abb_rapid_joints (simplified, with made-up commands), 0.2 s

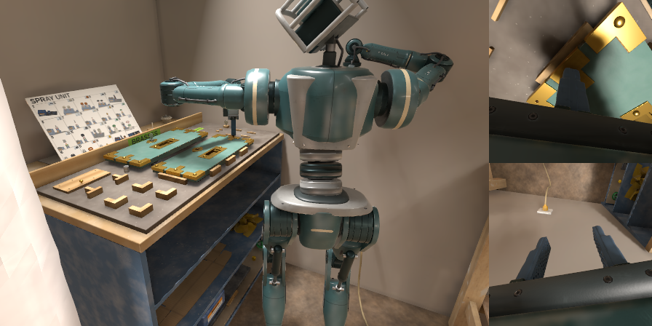R joints 107 41 -80 117 -69 103 -101, 359 -139 228, 0 0 -100, 0 100 0, 60. L joints 87 79 -88 121 -91 89 -39, 365 348 73, 0 0 -100, -99 -17 0, 0. Torso joints 375. Base. Camera -906 136 461, 91 12 -39, 12 -99 -1
T_ROB_R: MoveAbsJ [106.7,41.5,-80.1,116.7,-68.9,102.9,-101.5], v10, fine, tool0;
T_ROB_R: g_MoveTo 60.3;
T_ROB_L: MoveAbsJ [86.8,79.3,-88.3,120.6,-91.3,89.3,-38.9], v10, fine, tool0;
T_ROB_L: g_MoveTo 0.0;
Set_torso [374.6];
Set_base [0.0,0.0,0.0];

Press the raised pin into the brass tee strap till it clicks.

T_ROB_R: MoveAbsJ [106.7,41.2,-80.2,116.4,-68.9,102.9,-101.5], v10, fine, tool0;
T_ROB_L: MoveAbsJ [85.5,79.4,-89.0,120.4,-92.4,87.8,-39.2], v30, fine, tool0;
Set_base [-0.1,0.1,0.0];
